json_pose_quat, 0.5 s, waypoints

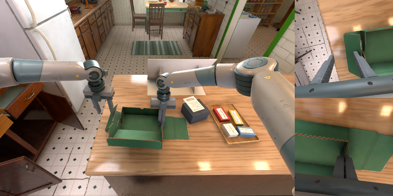R 575 -41 24, -31 0 -95, 0 -100 0, 2. L 585 263 102, 0 1 -100, 0 -100 -1, 59. Base. Camera 134 8 661, 71 5 -70, 7 -100 0
{"right": {"position": [0.575, -0.041, 0.024], "rotation": [0.001, -0.988, 0.000, 0.155], "gripper": 0.002}, "left": {"position": [0.585, 0.263, 0.102], "rotation": [0.004, -1.000, -0.002, -0.002], "gripper": 0.059}, "base": [0.000, 0.000, 0.000]}

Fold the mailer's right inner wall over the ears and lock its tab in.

{"right": {"position": [0.574, -0.042, 0.012], "rotation": [0.003, -0.988, -0.002, 0.157], "gripper": 0.000}, "left": {"position": [0.587, 0.188, 0.093], "rotation": [-0.094, -0.995, -0.002, 0.041], "gripper": 0.060}}
